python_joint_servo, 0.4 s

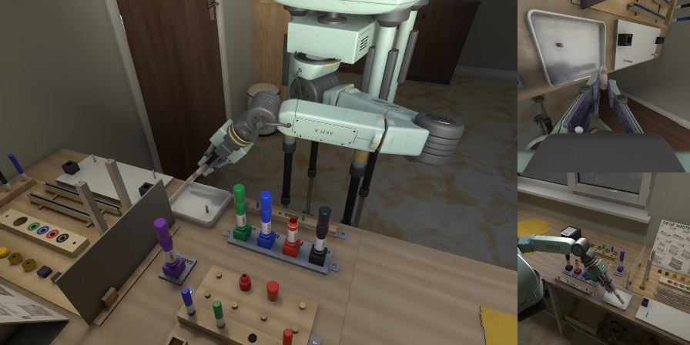R joints -75 92 77 141 70 56 103, 561 -138 866, 14 -66 -74, 16 -72 67, 13. Torso joints 561. Base. Camera 1020 357 1355, -64 -46 -62, -57 82 -2
arm.servo_j([-1.302, 1.600, 1.342, 2.454, 1.220, 0.972, 1.799])
arm.gripper.move(0.013)
torso.move(0.561)
base.move(0.000, 0.000, 0.000)

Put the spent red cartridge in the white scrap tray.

arm.servo_j([-1.306, 1.583, 1.395, 2.466, 1.270, 0.952, 1.801])
arm.gripper.move(0.000)
